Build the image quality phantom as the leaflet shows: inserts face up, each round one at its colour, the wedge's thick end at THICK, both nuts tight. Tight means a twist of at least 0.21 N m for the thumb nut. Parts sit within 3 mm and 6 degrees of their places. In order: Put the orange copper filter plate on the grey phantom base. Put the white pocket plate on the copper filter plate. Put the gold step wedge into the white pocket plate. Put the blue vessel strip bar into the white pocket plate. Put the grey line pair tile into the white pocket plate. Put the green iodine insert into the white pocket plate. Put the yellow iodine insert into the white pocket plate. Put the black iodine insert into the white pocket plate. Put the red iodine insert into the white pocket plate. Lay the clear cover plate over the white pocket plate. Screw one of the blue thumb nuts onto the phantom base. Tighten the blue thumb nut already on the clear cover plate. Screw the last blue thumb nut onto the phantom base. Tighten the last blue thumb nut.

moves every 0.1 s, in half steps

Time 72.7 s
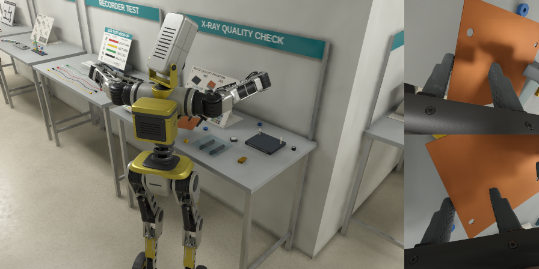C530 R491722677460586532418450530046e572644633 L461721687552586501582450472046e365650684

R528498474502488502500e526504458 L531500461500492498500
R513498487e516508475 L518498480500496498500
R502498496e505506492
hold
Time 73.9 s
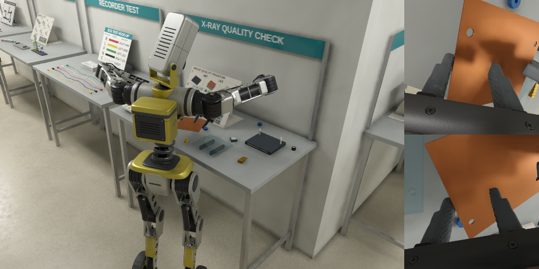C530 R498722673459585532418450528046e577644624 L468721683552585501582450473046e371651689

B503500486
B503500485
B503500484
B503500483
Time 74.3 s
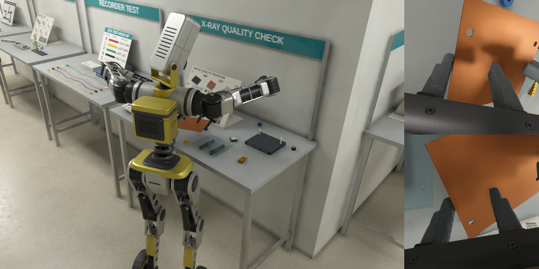C530 R502722672461585534419450532046e579644620 L473721683552585499581450469046e376651694

B503500484
B504500485
B503500485
B503500486
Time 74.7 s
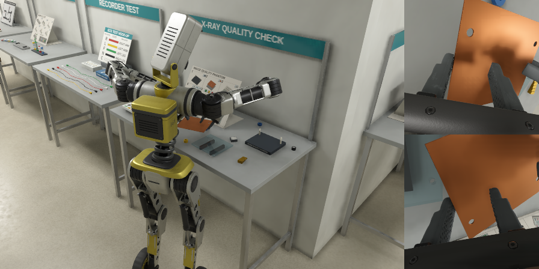C530 R506722671462585536421450536046e580644615 L478721684552585496579450465046e382651700

B502500488
B502500491
B502500493
B501500495
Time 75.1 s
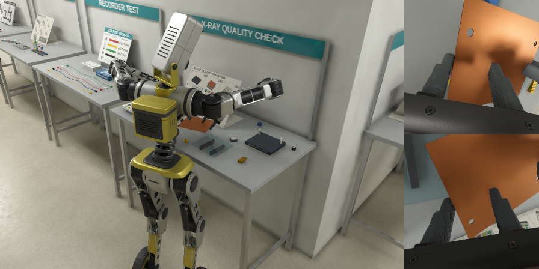C530 R508722671463585537422450538046e581644612 L480721684552585495578450463046e385651703

hold
B500500499
B501500497
B501500494
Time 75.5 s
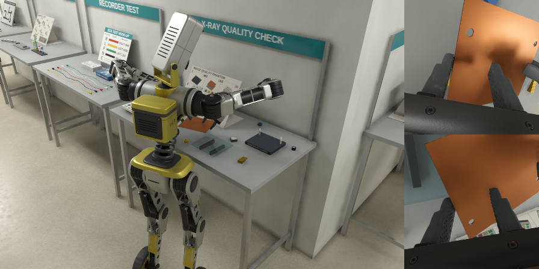C530 R509722670463585537422450538046e581644611 L481721684552585494578450463046e386651703

B502500492
B502500490
B503500488
B503500486
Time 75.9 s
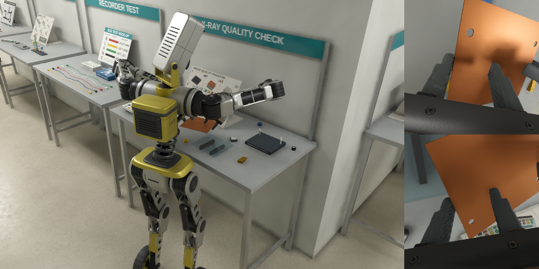C530 R512722669465585538423450541046e582644608 L484721684552585493577450460046e390651706

B503500485
B503500484
B503500483
B503500483
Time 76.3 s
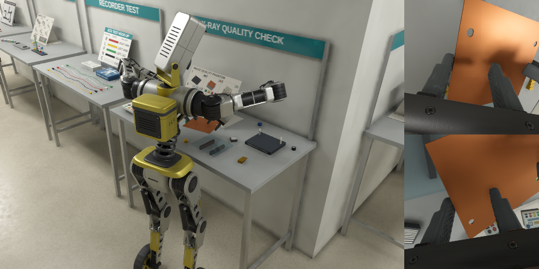C530 R516722668467585540426450545046e583644603 L489721684551585490575450456046e396651711

B503500485
B503500486
B503500487
B503500488
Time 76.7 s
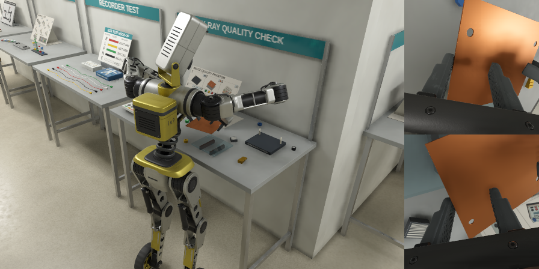C530 R520722666468585541428450548046e584644599 L494721683551585488573450453046e402651715

L504500500 B502500490
B501500493
B501500495
hold
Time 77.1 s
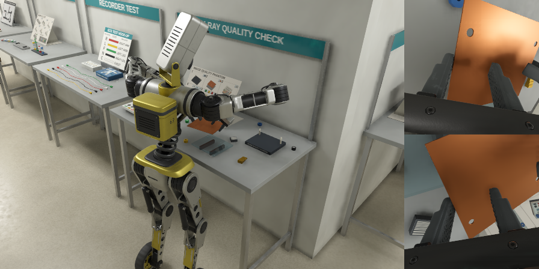C530 R521722665469585542429450549046e584644596 L496721683550585487572450451046e405651717

B500500499
B501500497
B501500494
B502500492
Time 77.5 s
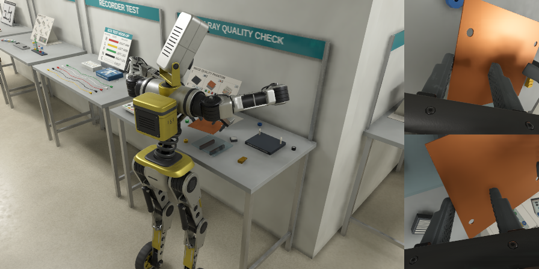C530 R522722665470585542429450550046e584644595 L497721683550585486571450450046e406651717

B502500489
B503500487
B503500486
B503499485
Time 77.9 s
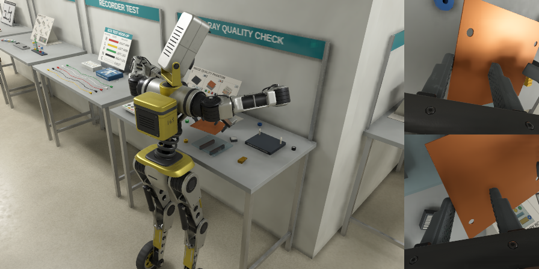C530 R526722663472585543431450553046e585644592 L501721682550585484569450448046e411651720

B503499484
B503500484
B503500484
B503500484
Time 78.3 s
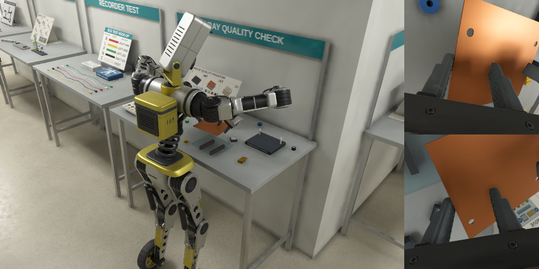C530 R529722661474585545434450556046e585644586 L506721681549585482566450444046e418651723

B503500485
B503500487
B503500489
B502500491
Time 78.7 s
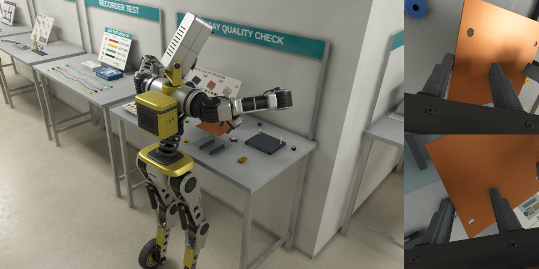C530 R532722659476585546436450559046e585644582 L510721680548585480564450442046e424651726

B501500493
B501500496
hold
B501500497
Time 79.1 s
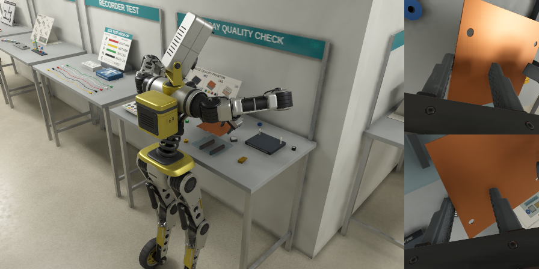C530 R533722659476585546437450560046e585644581 L511721680548585479564450441046e426651727

B501500493
B502500489
B503500487
B503500487
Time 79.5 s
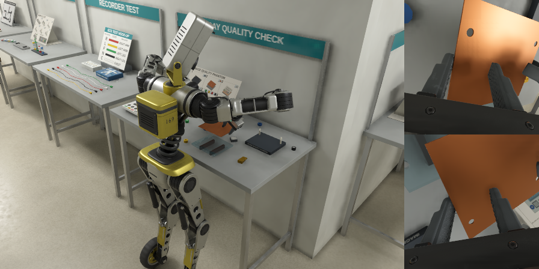C530 R536722657478585547439450562046e585644578 L514721679547585478561450439046e430651729

B502500491
hold
hold
hold
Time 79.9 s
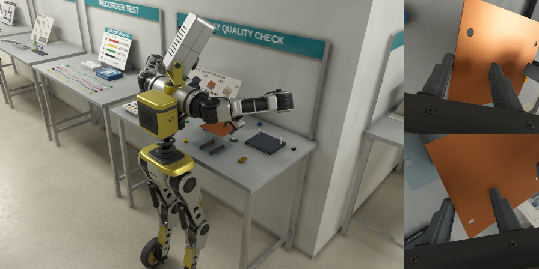C530 R536722656478585547440450562046e585644576 L515721679547585477561450438046e433651730

hold
R516496499 L524498496
R538496497e499504468 L543498492
R558496493e498514454 L565498488
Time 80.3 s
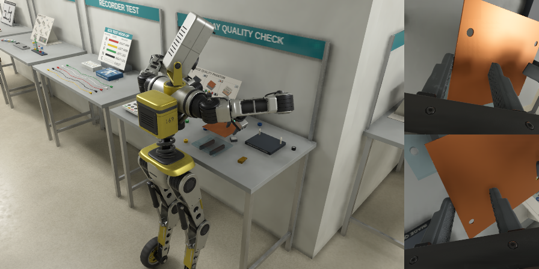C530 R542722656478586547440450562046e584644573 L521721678547586477561450438046e437651729

R571496490 L579498487
R581496489 L587496487
R587496489 L593496486e584498479
R589496488 L595496484
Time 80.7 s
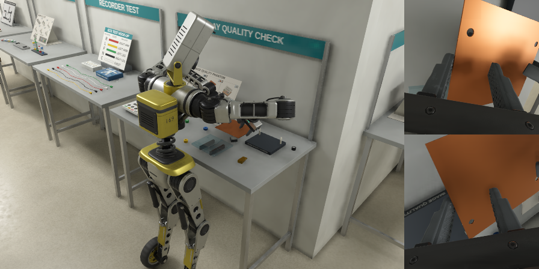C530 R561722653478585547440450562046e584646562 L539721675546586477561450438046e455651726

R589496488 L595496484
R589496488500498500500 L595496484500500498500
R589494488 L595496484
R587496487 L595498484
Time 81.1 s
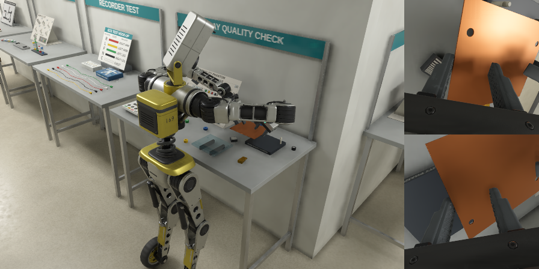C530 R581721649478586546439450562046e583649557 L559721672546586477561450438046e471653719

R587498487 L595498484
R581500489 L587498485
R572500492 L577498485
R556502493 L561502489
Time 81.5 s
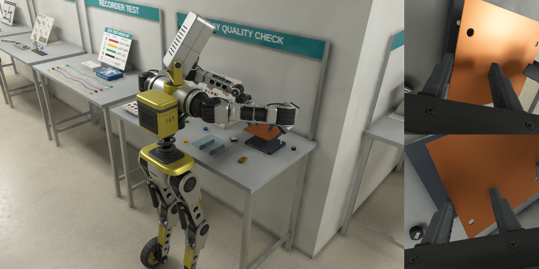C530 R597722647478586547439450562046e583651558 L575722669546586477561450438046e485658709

R540502497 L545502492
R520500498 L526500494
R504496502
hold
